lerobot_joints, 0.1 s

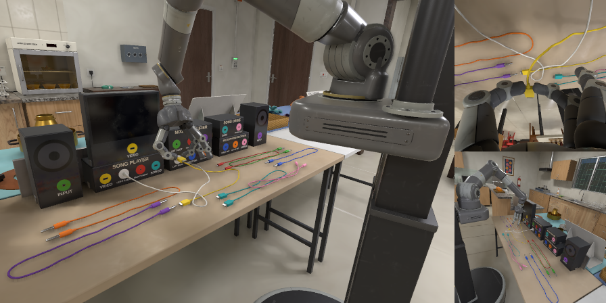R joints -46 60 -50 103 37 76 63, 528 105 136, -25 11 -96, -47 -88 2, 12, tips 0 -21 159, 30 95 176, 0 15 161, -30 95 176. Torso joints 867. Base. Camera -7 718 437, 47 -82 -32, -86 -51 4
{"j1.pos": -45.6, "j2.pos": 59.7, "j3.pos": -50.1, "j4.pos": 103.5, "j5.pos": 36.6, "j6.pos": 75.9, "j7.pos": 63.3, "grip.pos": 8, "thumb_x.pos": 0.0, "thumb_y.pos": -20.5, "thumb_z.pos": 159.1, "index_x.pos": 30.3, "index_y.pos": 94.6, "index_z.pos": 176.1, "middle_x.pos": 0.0, "middle_y.pos": 14.6, "middle_z.pos": 161.2, "ring_x.pos": -30.3, "ring_y.pos": 94.8, "ring_z.pos": 175.9, "t1.pos": 867.2, "forward.pos": 0.0, "left.pos": 0.0, "turn_left.pos": 0.0}

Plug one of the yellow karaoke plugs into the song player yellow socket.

{"j1.pos": -46.2, "j2.pos": 59.1, "j3.pos": -48.6, "j4.pos": 101.9, "j5.pos": 33.1, "j6.pos": 75.4, "j7.pos": 59.1, "grip.pos": 0, "thumb_x.pos": 0.0, "thumb_y.pos": 3.2, "thumb_z.pos": 143.0, "index_x.pos": 30.3, "index_y.pos": 94.5, "index_z.pos": 176.2, "middle_x.pos": 0.0, "middle_y.pos": -20.6, "middle_z.pos": 133.2, "ring_x.pos": -30.3, "ring_y.pos": 94.3, "ring_z.pos": 176.4, "t1.pos": 867.2, "forward.pos": 0.1, "left.pos": 0.0, "turn_left.pos": 0.0}
